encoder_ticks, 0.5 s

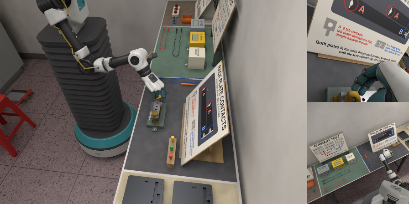R joints 20 13 91 -7 -78 31, 534 -365 91, 0 -1 -100, 84 -54 0, 29, tips 13 24 124, 24 68 125, 6 69 125, -10 42 58, -22 41 53. Torso joints 394. Base. Camera 676 -1169 877, -14 69 -71, 99 15 -5
2279,2192,3078,1966,1158,2400,29,13,24,124,24,68,125,6,69,125,-10,42,58,-22,41,53,394,0,0,2048

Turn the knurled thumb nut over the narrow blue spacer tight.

2313,2377,3034,2573,1164,1710,31,14,24,124,24,70,125,7,70,125,-10,40,65,-22,40,57,394,0,0,2048
